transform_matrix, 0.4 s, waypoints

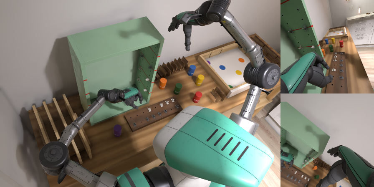R 467 -169 558, 0 0 -100, 100 0 0, 96, tips 15 -12 123, 21 106 124, 4 106 125, -13 107 122, -28 104 102. L 469 -35 163, -30 -34 -89, -48 86 -17, 10, tips 15 -29 125, 15 -65 126, 6 -44 74, -10 -40 66, -21 -39 59. Base. Camera -32 327 1126, 47 -34 -81, -46 -88 10
right matrix: 0.001 1.000 -0.001 0.467 1.000 -0.001 0.000 -0.169 0.000 -0.001 -1.000 0.558; gripper: 0.096; thumb: 0.015 -0.012 0.123; index: 0.021 0.106 0.124; middle: 0.004 0.106 0.125; ring: -0.013 0.107 0.122; little: -0.028 0.104 0.102
left matrix: -0.825 -0.479 -0.299 0.469 -0.377 0.861 -0.342 -0.035 0.421 -0.169 -0.891 0.163; gripper: 0.010; thumb: 0.015 -0.029 0.125; index: 0.015 -0.065 0.126; middle: 0.006 -0.044 0.074; ring: -0.010 -0.040 0.066; little: -0.021 -0.039 0.059
base: 0.000 0.000 0.000

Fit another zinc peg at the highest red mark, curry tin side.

left matrix: -0.975 -0.064 -0.214 0.451 -0.054 0.997 -0.054 -0.007 0.217 -0.041 -0.975 0.086; ring: -0.010 -0.040 0.065; little: -0.022 -0.039 0.059
